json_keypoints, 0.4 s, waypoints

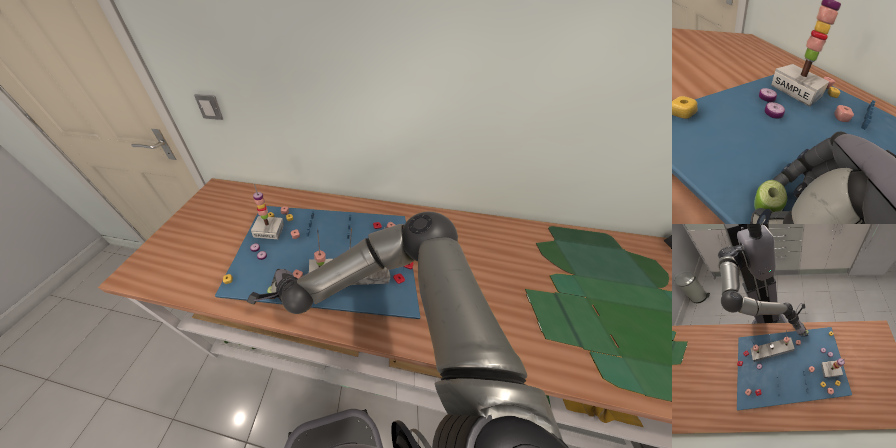R 484 89 33, 9 49 -86, 98 -19 0, 13, tips 13 22 104, 13 57 105, 5 37 62, -8 34 55. Base. Camera 130 -19 637, 68 -16 -72, -23 -97 0
{"arm": {"points": [472.7, 29.7, 136.5, 468.0, 91.9, 32.7, 500.1, 85.8, 32.7], "thumb": [12.8, 21.6, 104.5], "index": [12.5, 56.7, 105.4], "middle": [5.5, 37.0, 62.3], "ring": [-8.1, 33.8, 55.3]}, "base": [0.0, 0.0, 0.000]}

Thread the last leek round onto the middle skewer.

{"arm": {"points": [454.9, -9.0, 205.5, 470.2, 49.7, 101.5, 488.4, 41.6, 101.5], "thumb": [13.8, 38.0, 100.0], "index": [14.8, 40.3, 101.0], "middle": [5.5, 37.0, 58.6], "ring": [-8.1, 33.8, 52.3]}}
